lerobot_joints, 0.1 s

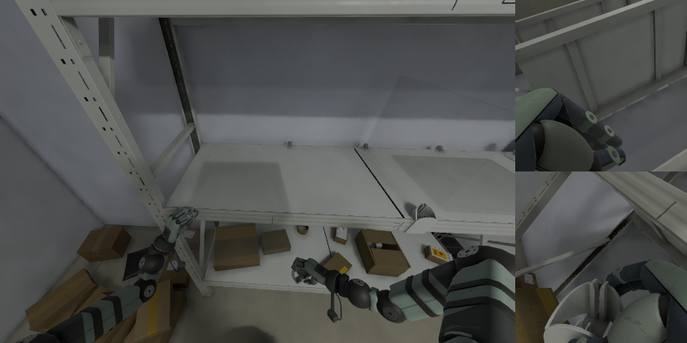R joints 86 60 18 117 -46 9 -108, 378 -194 846, 24 35 -90, 76 51 40, 46, tips 12 10 104, 20 70 105, 5 67 105, -9 36 46. L joints 36 50 102 86 -62 -34 -106, 535 170 1056, 72 -69 -2, 1 4 -100, 0, tips 13 -28 104, 18 -39 104, 3 -40 103, -11 -39 102. Torso joints 803. Base. Head -6 39. Camera 140 -9 1547, 77 -8 -63, -10 -99 0
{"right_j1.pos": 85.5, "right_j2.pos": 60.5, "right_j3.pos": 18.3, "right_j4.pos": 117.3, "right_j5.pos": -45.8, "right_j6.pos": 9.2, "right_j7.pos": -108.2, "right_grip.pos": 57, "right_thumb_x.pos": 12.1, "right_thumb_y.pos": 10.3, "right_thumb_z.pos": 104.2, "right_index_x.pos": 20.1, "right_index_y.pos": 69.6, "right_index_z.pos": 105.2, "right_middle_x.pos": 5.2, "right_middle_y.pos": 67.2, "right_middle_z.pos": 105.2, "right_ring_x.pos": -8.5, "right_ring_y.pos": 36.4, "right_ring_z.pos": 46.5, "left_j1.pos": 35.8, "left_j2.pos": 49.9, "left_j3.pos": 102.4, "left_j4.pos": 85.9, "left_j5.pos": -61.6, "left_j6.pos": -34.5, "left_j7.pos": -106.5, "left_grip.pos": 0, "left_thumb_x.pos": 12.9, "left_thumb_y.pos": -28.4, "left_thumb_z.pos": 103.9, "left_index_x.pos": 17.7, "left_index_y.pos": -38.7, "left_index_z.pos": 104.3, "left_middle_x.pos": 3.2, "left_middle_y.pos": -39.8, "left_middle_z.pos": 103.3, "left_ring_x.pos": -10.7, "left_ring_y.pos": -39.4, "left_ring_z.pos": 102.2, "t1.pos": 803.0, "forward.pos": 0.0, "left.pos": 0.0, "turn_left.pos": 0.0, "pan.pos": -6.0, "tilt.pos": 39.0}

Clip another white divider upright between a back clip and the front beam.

{"right_j1.pos": 85.5, "right_j2.pos": 60.5, "right_j3.pos": 18.3, "right_j4.pos": 117.4, "right_j5.pos": -45.9, "right_j6.pos": 9.2, "right_j7.pos": -108.3, "right_grip.pos": 38, "right_thumb_x.pos": 15.1, "right_thumb_y.pos": 46.3, "right_thumb_z.pos": 93.2, "right_index_x.pos": 18.4, "right_index_y.pos": 49.9, "right_index_z.pos": 102.1, "right_middle_x.pos": 4.5, "right_middle_y.pos": 49.2, "right_middle_z.pos": 99.3, "right_ring_x.pos": -8.5, "right_ring_y.pos": 36.5, "right_ring_z.pos": 46.4, "left_j1.pos": 44.0, "left_j2.pos": 58.1, "left_j3.pos": 98.1, "left_j4.pos": 96.8, "left_j5.pos": -53.9, "left_j6.pos": -28.3, "left_j7.pos": -113.4, "left_grip.pos": 0, "left_thumb_x.pos": 16.9, "left_thumb_y.pos": -59.8, "left_thumb_z.pos": 87.3, "left_index_x.pos": 14.8, "left_index_y.pos": -20.3, "left_index_z.pos": 93.5, "left_middle_x.pos": 3.9, "left_middle_y.pos": -35.0, "left_middle_z.pos": 100.7, "left_ring_x.pos": -9.7, "left_ring_y.pos": -34.4, "left_ring_z.pos": 99.7, "t1.pos": 803.1, "forward.pos": 0.0, "left.pos": -0.1, "turn_left.pos": 0.0, "pan.pos": -5.9, "tilt.pos": 39.0}
